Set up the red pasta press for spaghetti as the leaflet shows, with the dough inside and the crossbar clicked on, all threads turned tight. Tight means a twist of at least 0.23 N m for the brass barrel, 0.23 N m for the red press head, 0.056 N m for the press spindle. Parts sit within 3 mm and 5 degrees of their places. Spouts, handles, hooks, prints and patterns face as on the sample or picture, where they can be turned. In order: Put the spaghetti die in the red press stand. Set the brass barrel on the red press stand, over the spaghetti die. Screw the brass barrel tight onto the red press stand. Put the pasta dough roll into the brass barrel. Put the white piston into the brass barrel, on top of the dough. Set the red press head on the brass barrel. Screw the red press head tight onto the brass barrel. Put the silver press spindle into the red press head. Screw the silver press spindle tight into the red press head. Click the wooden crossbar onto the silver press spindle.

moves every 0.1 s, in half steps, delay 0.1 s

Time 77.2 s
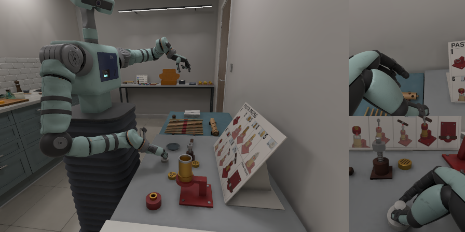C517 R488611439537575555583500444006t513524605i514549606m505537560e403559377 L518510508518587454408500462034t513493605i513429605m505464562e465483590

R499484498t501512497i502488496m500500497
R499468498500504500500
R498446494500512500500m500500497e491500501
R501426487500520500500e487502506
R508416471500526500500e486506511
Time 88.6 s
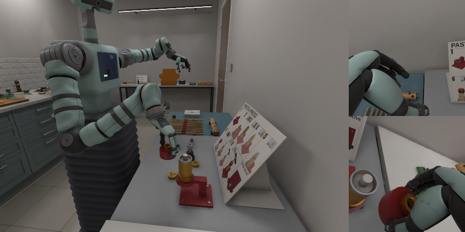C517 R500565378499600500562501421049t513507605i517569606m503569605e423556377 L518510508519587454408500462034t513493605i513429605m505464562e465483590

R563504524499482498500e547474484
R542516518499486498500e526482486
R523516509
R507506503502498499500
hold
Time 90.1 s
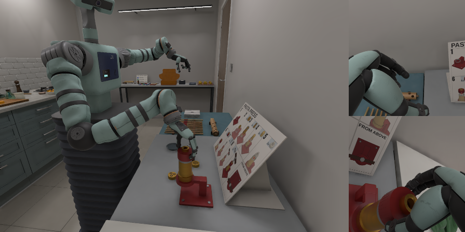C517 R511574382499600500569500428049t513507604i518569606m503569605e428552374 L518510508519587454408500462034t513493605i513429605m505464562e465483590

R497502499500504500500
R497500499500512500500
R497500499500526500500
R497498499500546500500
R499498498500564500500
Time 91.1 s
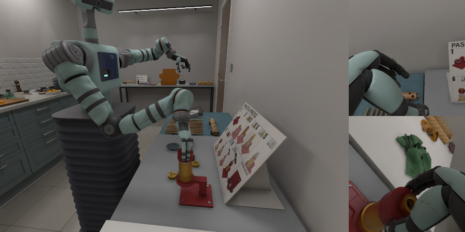C517 R511574382500600501483501401049t512506604i518568606m503568605e444554409 L518510508519587454408500462034t513493605i513429605m505464562e465483590

R494498499500572500500
R497498499497558499500e544462536
R497498499498540501500
R497498499500518500500
R497498499
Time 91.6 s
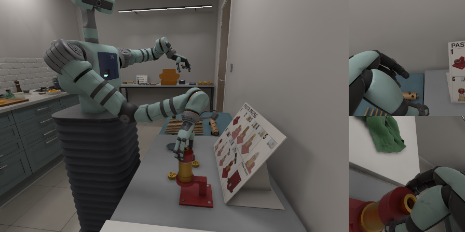C517 R511574382500600500441500419049t512507604i518568606m503568605e454546419 L518510508519587454408500462034t513493605i513429605m505464562e465483590

hold
hold
R497500499500498500500t500509500i500495500m500497500
R497500499500496500500t499500500i500499500m500499500
R497498499500494500500t500499500i500501500m500501500
R497500499500488500500t500498500i500501500m500502500
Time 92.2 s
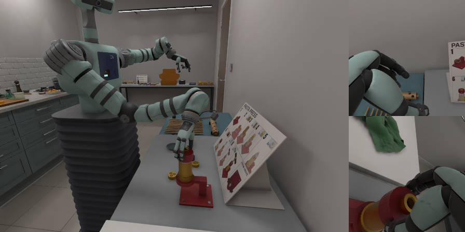C517 R511574382500600500443500418052t513505604i518570606m503569605e453547418 L518510508519587454408500462034t513493605i513429605m505464562e465483590

R499498498500476500500t500498500i500502500m500503500
R499498498502462499500t500497500i500503500m500503500
R500498500502444499500t500496500i500506500m500506500
R500496500500426500500t500499500i500505500e446538437
R497496499501410497500
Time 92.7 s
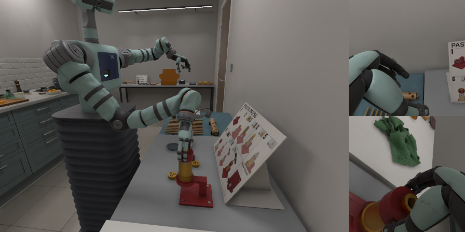C517 R511574382500600499484499401061t513502604i518575606m503575605e444555408 L518510508518587454407499462034t513493605i513429605m505464562e465483590

R497496499501400497500
R497498502500396500500m501500500
R497498502501396502500
R497498499503396501500e445448360
R497498499504396500500
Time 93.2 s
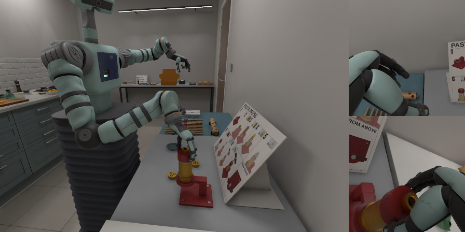C517 R511575383500600499572499431061t513502604i518576606m504576605e427552373 L518510508519587454407500462034t513493605i513429605m505464562e465483590

R497496499504396500500
R497494499503396501500
R496492498502396499500
R498492497503396498500
R500494496503396498500e511456472
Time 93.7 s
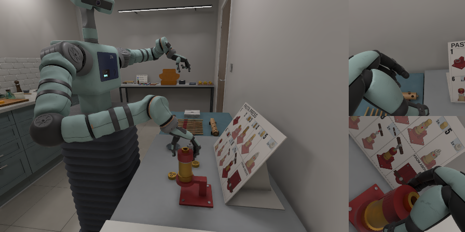C517 R510575383499600499598501522061t513502604i518576606m504576605e419535352 L518510508519587454407500462034t513493605i513429605m505464562e465483590

R502492496503398498500
R502492496502398499500e548484505
R501492497502396499500e564490519
R500492500503396501500
R500492500503396501500
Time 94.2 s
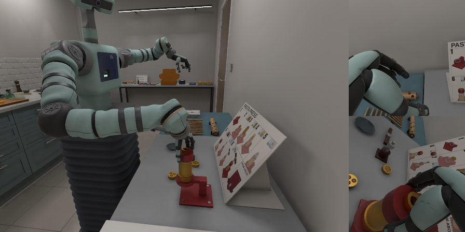C517 R510575382499600500536500593061t513502604i518576606m504576605e432529354 L518510508519587454408500462034t513493605i513429605m505464562e465483590

R500494500500396500500
R500494500500400500500
R502494499500414500500
R502494499497434499500
R500494500497462499500
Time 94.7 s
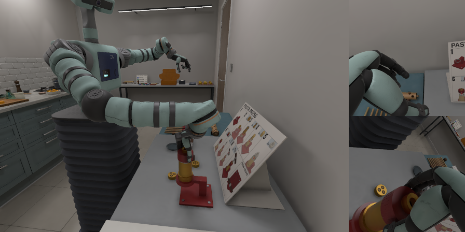C517 R510575382500600501454499589061t513502604i518576606m504576605e452523365 L518510508518587454408500462034t513493605i513429605m505464562e465483590

R497494499
hold
hold
R498496501500502500500t500503500i500499499m500497500
R498496501500504500500t500506500i500497499m500495500
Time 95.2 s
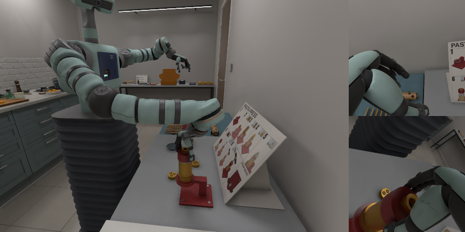C517 R510574382500600500450500586060t513503604i518576606m504576605e453522366 L518510508519587454408500462034t513493605i513429605m505464562e465483590

R498498501500508500500i500496500
R498498501500510500500t500505500i500494500m500495500
R497496499500514500500t500499500i500494500m500495500
R497496499500524500500i500495500m499500500
R496498500500550500500t500505500i500498500m500499500
